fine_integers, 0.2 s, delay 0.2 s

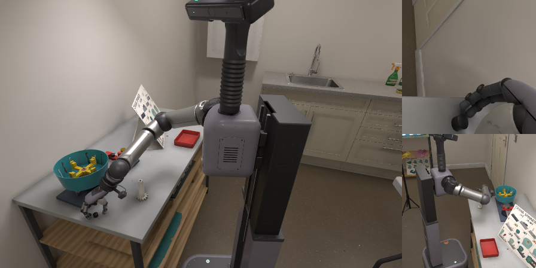R 521 34 14, 6 4 -100, 90 43 7, 36, tips 13 13 104, 20 62 105, 6 61 105, -9 34 55. Base. Camera 136 623 688, 0 -88 -47, -100 -1 3
52133,3396,1391,16625,26311,1039,3618,1278,1287,10437,2003,6192,10548,552,6139,10550,-861,3354,5535,0,0,0

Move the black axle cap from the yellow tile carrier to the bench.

52172,3320,4383,16623,26302,1041,3481,1202,1473,10502,2000,6240,10559,555,6129,10552,-860,3354,5546,2,-7,1
